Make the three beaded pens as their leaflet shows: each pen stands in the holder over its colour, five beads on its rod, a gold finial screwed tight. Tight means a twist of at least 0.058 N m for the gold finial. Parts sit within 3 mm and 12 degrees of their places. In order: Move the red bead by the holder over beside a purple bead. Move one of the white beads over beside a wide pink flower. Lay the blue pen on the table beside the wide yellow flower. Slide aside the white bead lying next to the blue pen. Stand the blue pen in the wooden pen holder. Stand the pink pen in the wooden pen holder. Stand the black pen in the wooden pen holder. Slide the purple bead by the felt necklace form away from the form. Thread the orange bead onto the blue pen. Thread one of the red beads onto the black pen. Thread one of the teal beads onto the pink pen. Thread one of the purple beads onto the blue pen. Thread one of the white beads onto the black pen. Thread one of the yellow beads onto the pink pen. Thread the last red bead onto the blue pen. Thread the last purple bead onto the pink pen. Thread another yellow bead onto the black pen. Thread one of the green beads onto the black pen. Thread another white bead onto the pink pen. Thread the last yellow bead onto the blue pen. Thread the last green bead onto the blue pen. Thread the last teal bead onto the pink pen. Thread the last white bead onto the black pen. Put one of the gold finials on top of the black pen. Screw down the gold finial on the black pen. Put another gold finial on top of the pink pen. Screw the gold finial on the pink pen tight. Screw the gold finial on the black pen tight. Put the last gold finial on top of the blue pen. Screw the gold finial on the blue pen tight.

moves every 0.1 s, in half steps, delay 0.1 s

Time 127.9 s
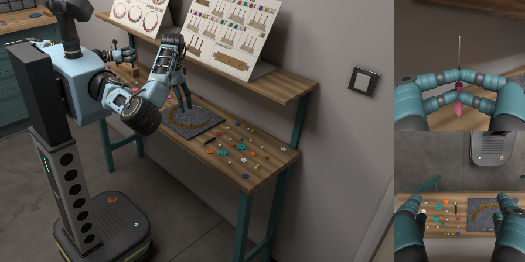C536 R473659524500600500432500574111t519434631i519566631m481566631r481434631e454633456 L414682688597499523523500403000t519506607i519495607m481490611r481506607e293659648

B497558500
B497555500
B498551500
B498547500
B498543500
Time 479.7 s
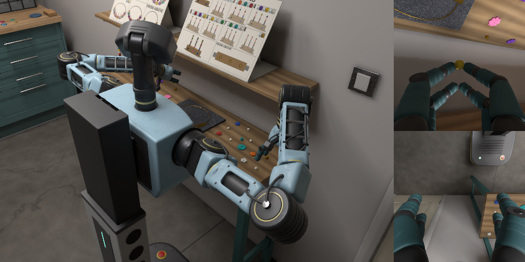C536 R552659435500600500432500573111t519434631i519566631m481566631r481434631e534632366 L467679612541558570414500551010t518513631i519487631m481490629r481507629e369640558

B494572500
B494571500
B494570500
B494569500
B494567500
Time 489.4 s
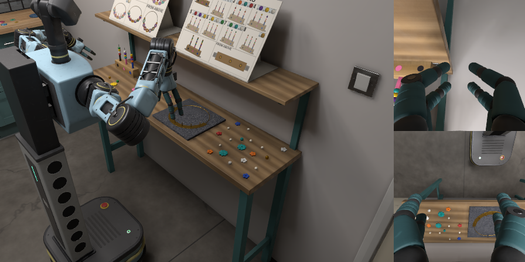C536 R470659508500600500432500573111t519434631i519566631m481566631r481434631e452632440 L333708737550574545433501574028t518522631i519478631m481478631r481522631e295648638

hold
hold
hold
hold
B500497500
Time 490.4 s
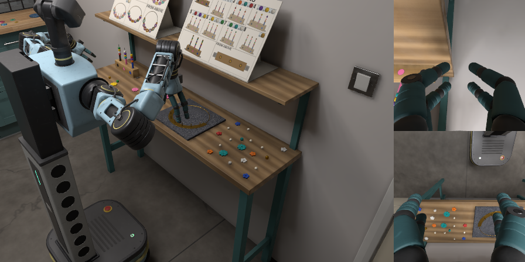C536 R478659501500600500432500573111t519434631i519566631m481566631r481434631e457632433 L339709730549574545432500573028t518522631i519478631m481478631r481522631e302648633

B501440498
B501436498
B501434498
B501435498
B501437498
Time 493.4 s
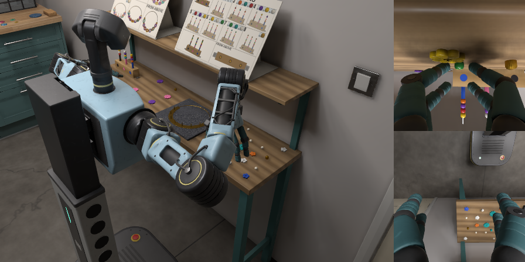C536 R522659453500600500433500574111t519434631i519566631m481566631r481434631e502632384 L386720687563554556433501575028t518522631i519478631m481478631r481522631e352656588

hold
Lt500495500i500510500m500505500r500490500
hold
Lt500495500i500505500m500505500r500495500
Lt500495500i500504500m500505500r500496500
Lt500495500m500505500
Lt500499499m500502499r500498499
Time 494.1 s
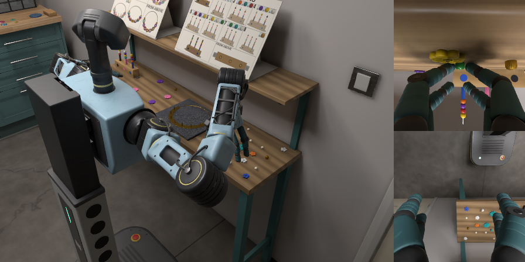C536 R522659453500600500433500574111t519434631i519566631m481566631r481434631e502632384 L386720687563554556433500574014t518516631i519486631m481484631r481514631e353656588

Lt500497499i500507498m500505498r500493498
Lt500498499i500506498m500503499r500495498
Lt500497499i500506498m500503499
Lr500498499
hold
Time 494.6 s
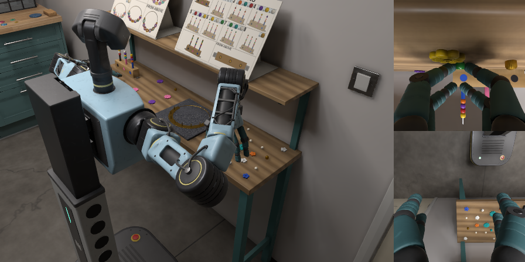C536 R522659453500600500433500574111t519434631i519566631m481566631r481434631e502632384 L386720687563554556433500574011t518514631i519488631m481489630r481508629e353656588

hold
L498488496
L501476494
L509458489500502500500
L522448482500504500500
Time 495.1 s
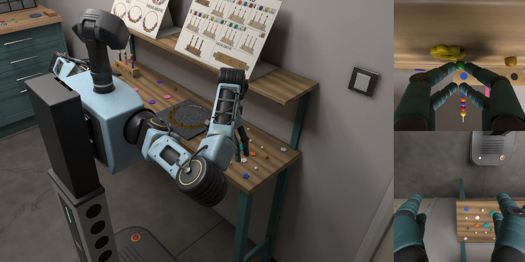C536 R522659453500600500433500574111t519434631i519566631m481566631r481434631e502632384 L386719687563555556433500574011t518514631i519488631m481490629r481507629e352655587

L545438474500510500500
L566434465500516500500
L583430458500520500500
L593428455500524500500
L599428454500524500500
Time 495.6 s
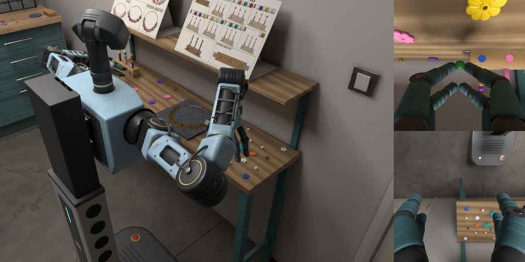C536 R522659453500600500433500574111t519434631i519566631m481566631r481434631e502632384 L399705680568555549441500581011t518514631i519488631m481490629r481507629e346646584

L601428454500526500500t500496499i500506498m500502500r500499500
L601428454500524498500i500507497m500503499r500498499
L601430452500524498500t500495498i500508497m500503499r500497499
L599430452500524498500m500503499r500497499
L599430454500524500500i500508497
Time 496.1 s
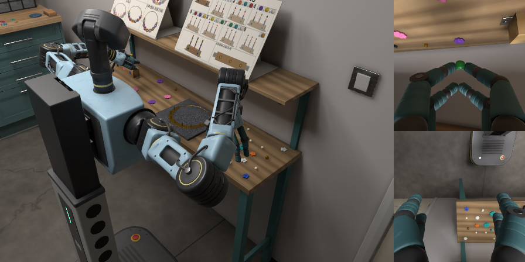C536 R522659453500600500433500574111t519434631i519566631m481566631r481434631e502632384 L418692671574555538454500589010t518514631i519488631m481491629r481506629e345643583

L599428454500524500500
L595432457500522500500
L568450467500516498500
L536472482500510498500
hold
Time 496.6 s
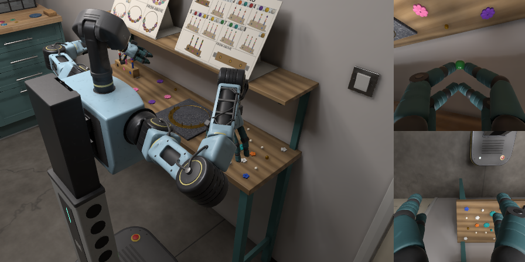C536 R522659453500600500433500574111t519434631i519566631m481566631r481434631e502632384 L437679663579555527468501595010t518514630i519488631m481492629r481506629e349646586

hold
hold
hold
B500503500
B500511500
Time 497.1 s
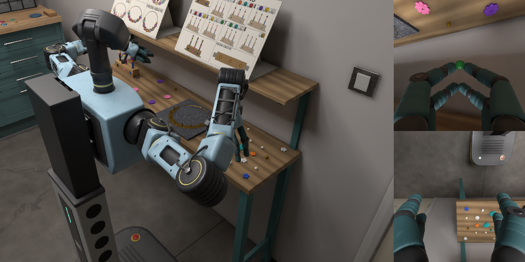C536 R522659453500600500433500574111t519434631i519566631m481566631r481434631e502632384 L438679663580555526469501595010t518514630i519488631m481492629r481506629e349646586

B500522500
B500534500
B500544500
B500552499
B500558499
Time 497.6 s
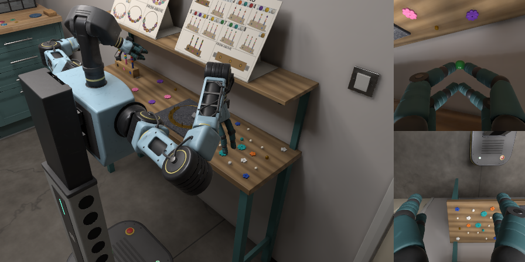C536 R509659467500600500433500574111t519434631i519566631m481566631r481434631e489632399 L425679677580555526469501595010t518514630i519488631m481492629r481506629e336646601

B500560500
B500560500
B500558500
B500554499
B500547499
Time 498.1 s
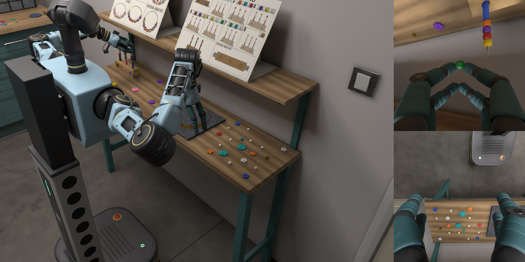C536 R489659488500600500433500574111t519434631i519566631m481566631r481434631e471632418 L405679698580554526469501595010t518514630i519488631m481492629r481506629e319646620

L503496494 B500538500
B500527500
B500515500
hold
hold
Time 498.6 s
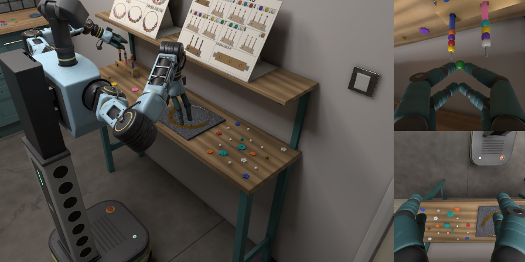C536 R479659500500600500433500574111t519434631i519566631m481566631r481434631e458632431 L395679710580554526469501595010t518514630i519488631m481492629r481506629e307646633

hold
hold
hold
hold
hold
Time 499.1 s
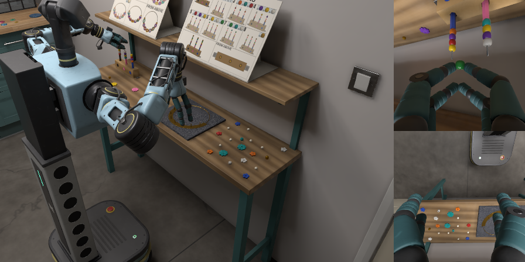C536 R479659499500600500433500574111t519434631i519566631m481566631r481434631e459632431 L396679709580554526469501595010t518514630i519488631m481492629r481506629e307646633

hold
hold
hold
hold
L532498521
L558498538
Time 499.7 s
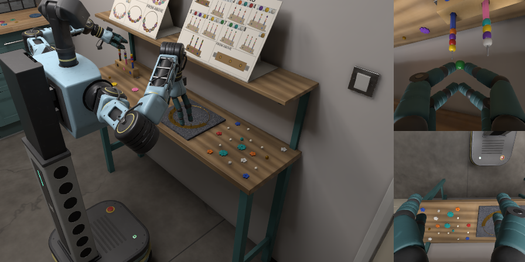C536 R479659499500600500433500574111t519434631i519566631m481566631r481434631e459632431 L396679709580555526469501595010t518514630i519488631m481492629r481506629e307646633

L558500538
hold
L513498507
hold
L498496496502500500500
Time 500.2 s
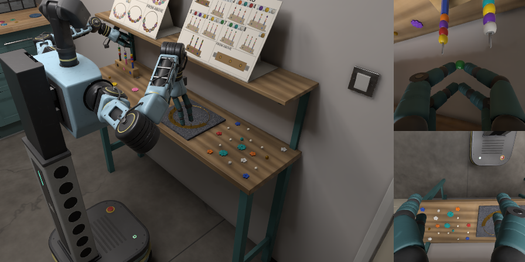C536 R479659499500600500433500574111t519434631i519566631m481566631r481434631e459632431 L404679715580555525469501595010t518514630i519488631m481492629r481506629e316654638

hold
L500502496502490500500
L503504488502476500500
L504504478502462500500
L507504471500456500500
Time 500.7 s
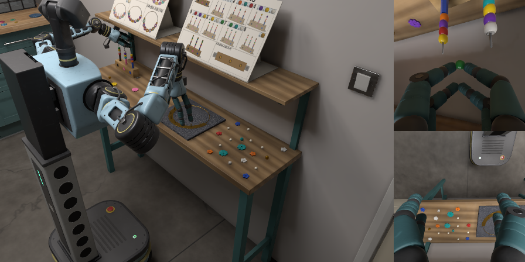C536 R479659499500600500433500574111t519434631i519566631m481566631r481434631e459632431 L404679715578555530464500593010t518514630i519488631m481492629r481506629e314653637

L509504469500454500500t500496499i500509496
L511506469500454500500
L511502475500462498500
L506500483500474498500
L501496492
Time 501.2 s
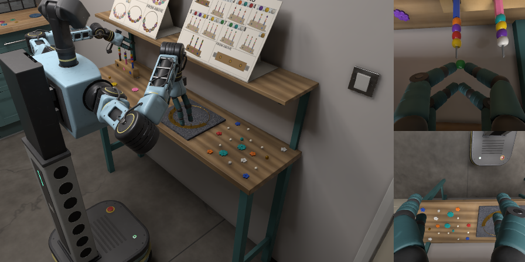C536 R479659499500600500433500574111t519434631i519566631m481566631r481434631e459632431 L406681710565555553437499578009t518514631i519489630m481492629r481506629e309649635

hold
hold
hold
hold
L500502498500500498500
L500504498
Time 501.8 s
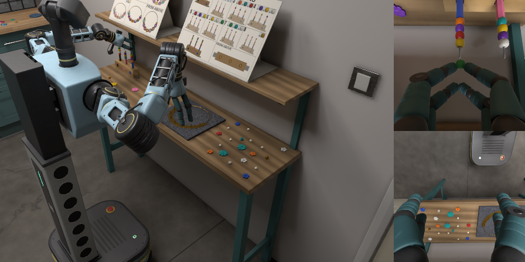C536 R479659499500600500433500574111t519434631i519566631m481566631r481434631e459632431 L406681709562555556433500574009t518514631i519489630m481492629r481506629e309649634

L500508498
L500506498
L500504498
hold
L498500498
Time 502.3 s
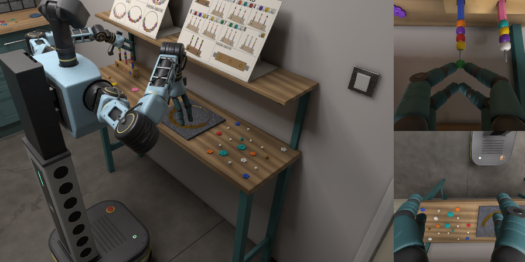C536 R479659499500600500433500574111t519434631i519566631m481566631r481434631e459632431 L406682709562554556433500574009t518514631i519489630m481492629r481506629e309649635

Lt500494498i500507497
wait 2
L498506498
L498514498
L498520498498502500500
L500518498
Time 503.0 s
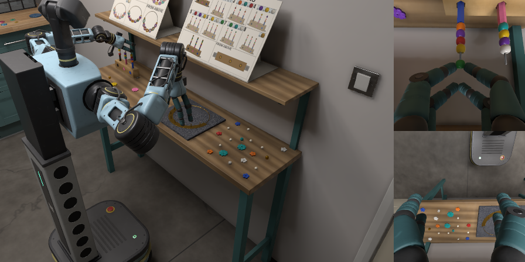C536 R479659499500600500433500574111t519434631i519566631m481566631r481434631e459632431 L406684709562554556433500574009t518514631i519489630m481492629r481506629e309649634

L500512498
Lt500496499i500506498m500501499
Lt500499500i500502500m500501500r500499500
Lt500501500i500499500m500499500r500501500
Lt500503500i500497500m500497500r500503500
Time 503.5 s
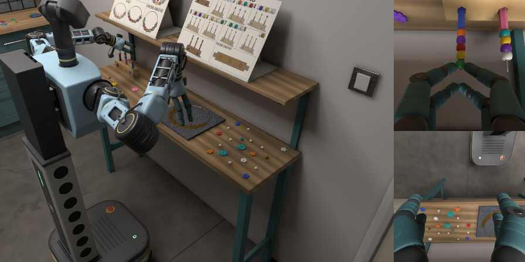C536 R479659499500600500433500574111t519434631i519566631m481566631r481434631e459632431 L406686709563555555434501575010t518514631i519488631m481491629r481506629e309649635

Lt500505500i500495500m500495500r500506500
Lt500505500i500494500m500492501r500510501
Lt500503500m500493502r500510502
Lm500494502r500508502
L494498495i500498500
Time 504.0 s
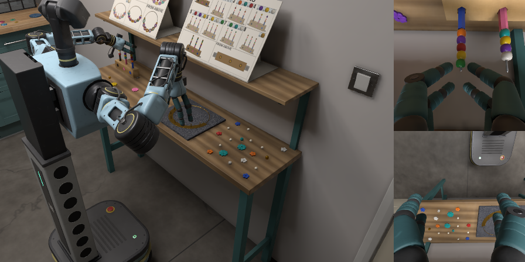C536 R479659499500600500433500574111t519434631i519566631m481566631r481434631e459632431 L406686709563555555434501575022t518520631i519482631m481483631r481516630e309649635

L480496482r500503501
L465494464
L469498447500504500500m500499500
L486502436500512500500
L521514428498522502500
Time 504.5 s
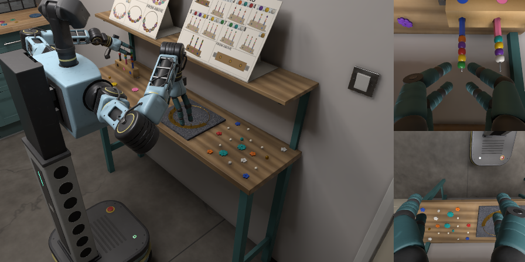C536 R479659499500600500433500574111t519434631i519566631m481566631r481434631e459632431 L402685703563555555434501575023t518520631i519481631m481481631r481519631e305645631

L554524421495530506500
L581532416495536508500
L593536413495540508500
L600536412495542508500
L602536410495542506500
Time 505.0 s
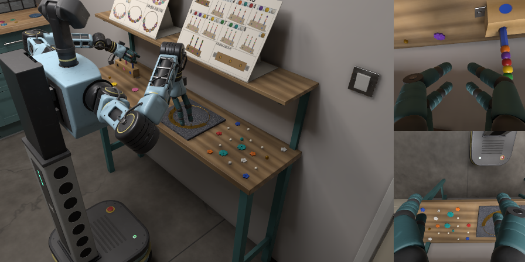C536 R479659499500600500433500574111t519434631i519566631m481566631r481434631e459632431 L415691687571559538453500588024t518520631i519480631m481481631r481519631e306647633

L602536410497542506500
L600536410497542508500e569556529
L600536410497542508500
L602536410497542508500
L602538410499542508500
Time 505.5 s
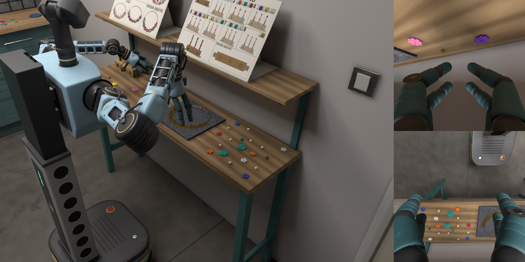C536 R479659499500600500433500574111t519434631i519566631m481566631r481434631e459632431 L436699668576563515480501598024t518520631i519480631m481481631r481519631e319659639

L602536410499542508500
L600536410499542508500
L595534413501540506500
L567524436502528504500
L536512463
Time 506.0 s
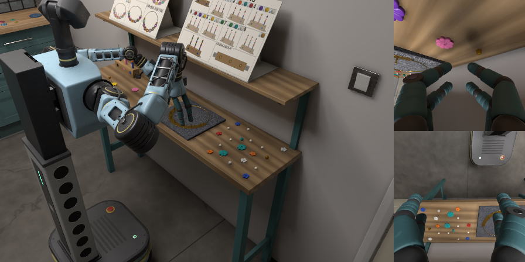C536 R479659499500600500433500574111t519434631i519566631m481566631r481434631e459632431 L457707650573568492510501599024t518520631i519480631m481481631r481519631e339670642

hold
L498500498500502500500
hold
hold
hold
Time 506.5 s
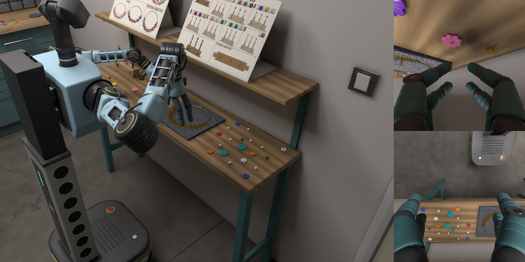C536 R479659499500600500433500574111t519434631i519566631m481566631r481434631e458632431 L460708647572568489514501599024t518520631i519480631m481481631r481519631e344672641

B500498500
B500493500
B500486500
B500478500
L503498494 B500471501
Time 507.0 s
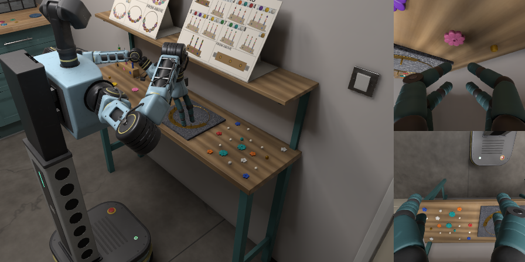C536 R482659496500600500433500574111t519434631i519566631m481566631r481434631e462632427 L463708643573568489514501599024t518520631i519480631m481481631r481519631e348672637

B500464501
B500457500
B500451500
B500446501
B500442501
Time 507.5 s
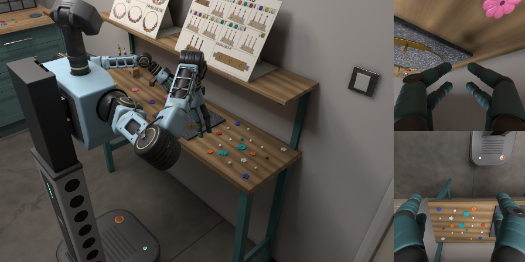C536 R499659478500600500433500574111t519434631i519566631m481566631r481434631e478632409 L479708625573568489514501599024t518520631i519480631m481481631r481519631e364672620

B500438501
B500435501
B500433501
B500432500
B500431500
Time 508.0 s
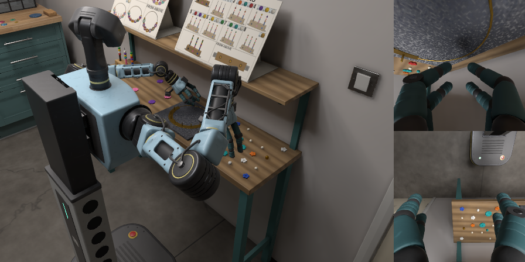C536 R522659452500600500433500574111t519434631i519566631m481566631r481434631e502632384 L502708600573568489514501599024t518520631i519480631m481481631r481519631e387672594

B500432501
B500433501
B500435501
B500438501
B500442501
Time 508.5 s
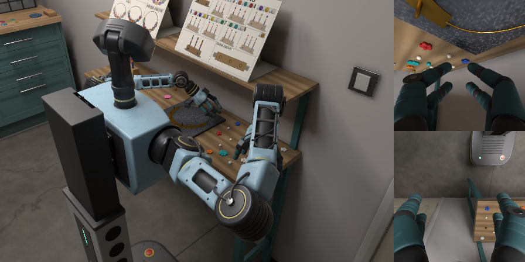C536 R547660426499600500433499574111t519434631i519566631m481566631r481434631e526632358 L526708574572568490513501599024t518520631i519480631m481481631r481519631e410672567

B500447500
B500452500
B500458501
B500464501
B500471500
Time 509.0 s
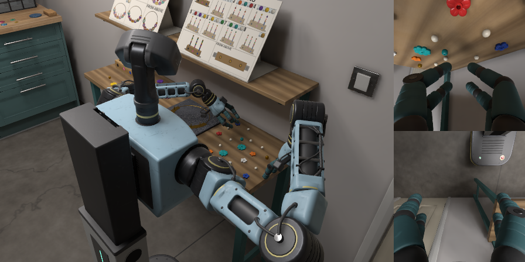C536 R564660408499600500432499574111t519434631i519566631m481566631r481434631e543632340 L543708556572568490513501599024t518520631i519480631m481481631r481519631e427672549

B500478500
B500486500
B500493500
hold
hold
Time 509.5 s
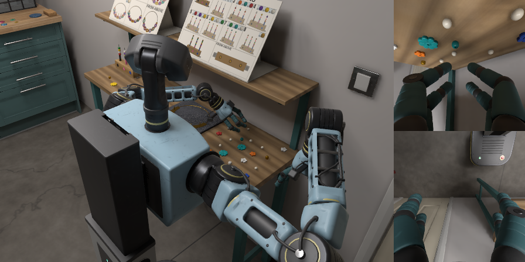C536 R568659403499600500432500574111t519434631i519566631m481566631r481434631e548632335 L547708551573568490513501599024t518520631i519480631m481481631r481519631e431672544

hold
hold
L505516492499500490500
L509534487498500482500
L514546485498500476500
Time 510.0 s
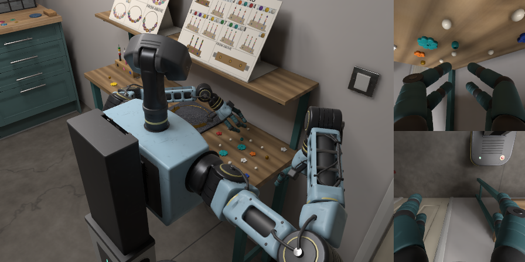C536 R568659403499600500432500574111t519434631i519566631m481566631r481434631e548632335 L548709550574566489513501599024t518520631i519480631m481481631r481519631e431672544

L514546485498500476500
L511540487498500480500
L507534491499500486500
L505528494
L504522496500500496500
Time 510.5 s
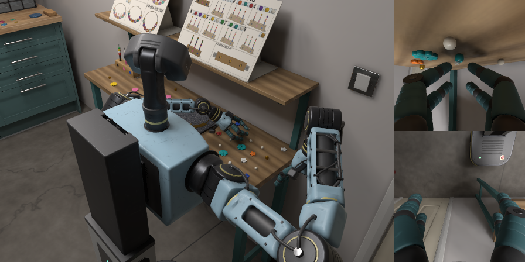C536 R568659403500600500432500574111t519434631i519566631m481566631r481434631e548632335 L551718548583555489514500599024t518520631i519480631m481481631r481519631e430679541

L502514498
hold
hold
hold
Lt500495500i500504500m500505500r500495500
hold
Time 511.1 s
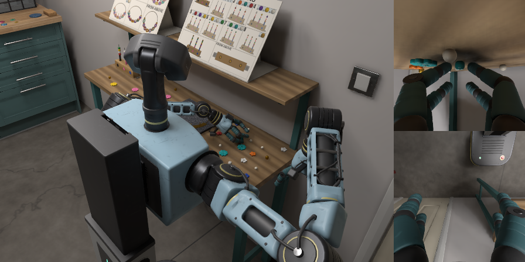C536 R568659403500600500432500574111t519434631i519566631m481566631r481434631e548632335 L551720548583554489514500599022t518519631i519481631m481481631r481519631e431680540

Lt500495500i500504500m500505500r500495500
Lt500496500i500504500m500504500r500496500
Lt500499500i500501500m500501500r500499500
Lt500496499i500505499m500506498r500494498
Lt500493497i500510496m500511496r500489496
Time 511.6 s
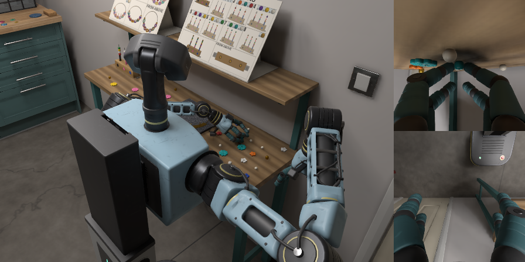C536 R568659403500600500432500574111t519434631i519566631m481566631r481434631e548632335 L551720548583554489514500599013t518514631i519485631m481487631r481513631e431680540

Li500511496m500511496r500489496
Li500509497m500507498
Li500509497m500504498r500496498
hold
hold
L496486502
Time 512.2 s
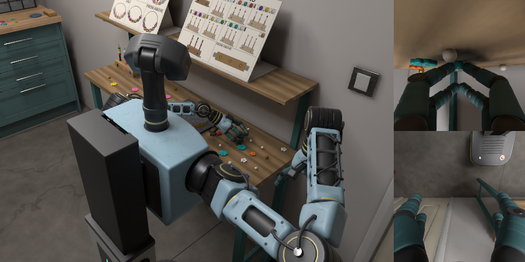C536 R568659403500600500432500574111t519434631i519566631m481566631r481434631e548632335 L551720548583554489514500599009t518512630i519487631m481494629r481506629e431680540

L491472505498498500500t500496499i500508497m500503499r500497499
L478456518498494500500m500502499r500498499
L465448533500488500500
L444442555500482500500i500507497
L430440573500474500500
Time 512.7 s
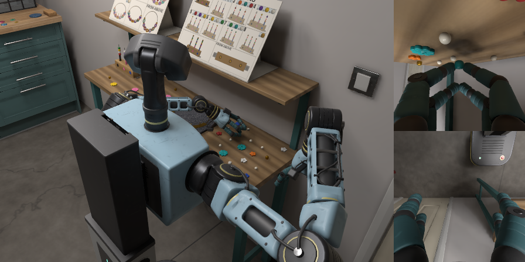C536 R568659403499600500432500574111t519434631i519566631m481566631r481434631e548632335 L547714551583554492509500600010t518512631i519487630m481493629r481507629e427677541

L419440588500470500500
L414442594500468500500
L414442596500466500500i500507498
L414442596500466500500
L414440596500466498500
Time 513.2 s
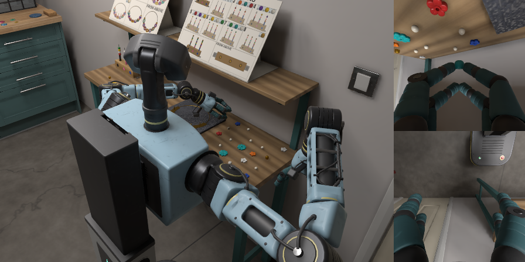C536 R568659403500600500432500574111t519434631i519566631m481566631r481434631e548632335 L529701572583555512485501599010t518512631i519487630m481493629r481507629e411665542

L414440598500466498500
L412440598500466500500
L412442596500464500500
L412442596500464500500
L412442596500464500500
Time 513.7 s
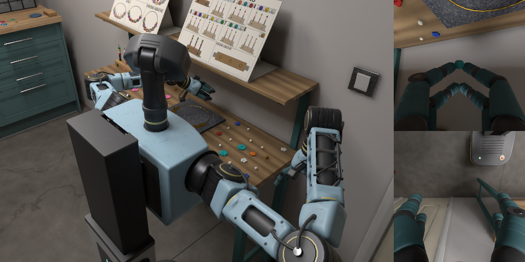C536 R568659403500600500432500574111t519434631i519566631m481566631r481434631e548632335 L511689593578554532461501592010t518512631i519487631m481493629r481507629e401655539

L414440598502466500500
L418442592502466500500
L441458564500476500500
L466476535500486500500
hold
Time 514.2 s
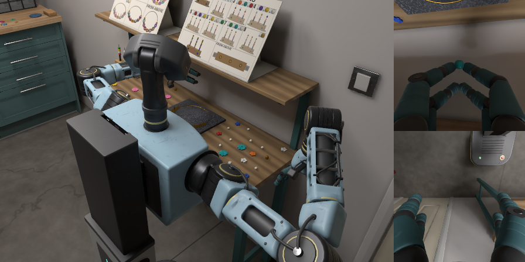C536 R568659403500600500432500574111t519434631i519566631m481566631r481434631e548632335 L497679609570554546444501583010t518512631i519487631m481493629r481507629e397650538

hold
hold
hold
B500501500
B500506500
B500512500
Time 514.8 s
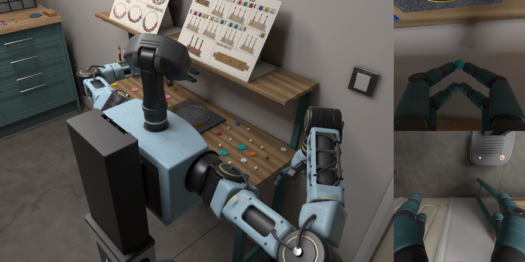C536 R568659403500600500432500574111t519434631i519566631m481566631r481434631e547632336 L496679610569554547443501582010t518512631i519487631m481493629r481507629e397650538

B500519500
B500525500
B500531500
B500537500
B500542501
